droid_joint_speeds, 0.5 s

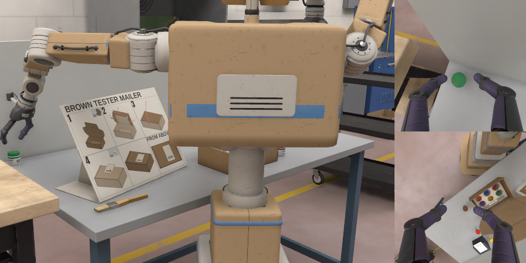R joints 149 29 -114 108 -84 49 70, 328 -243 373, 0 0 -100, 0 100 0, 52, tips 0 -35 146, 0 34 146. L joints 100 76 -124 62 -49 -9 -131, 375 760 93, 25 43 -87, 86 -50 0, 52, tips 0 35 146, 0 -34 147. Torso joints 516. Base. Camera -1260 182 548, 97 -3 -25, -3 -100 2

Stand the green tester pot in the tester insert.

[0.00, 0.00, 0.00, 0.00, 0.00, 0.00, 0.00, 0.59, 0.000, 0.000, 0.000, 0.000, 0.000, 0.000, -0.35, -0.08, -0.03, -0.07, 0.32, 0.07, 0.14, 0.59, 0.000, 0.000, 0.000, 0.000, 0.000, 0.000, 0.000, 0.000, 0.000, 0.000]
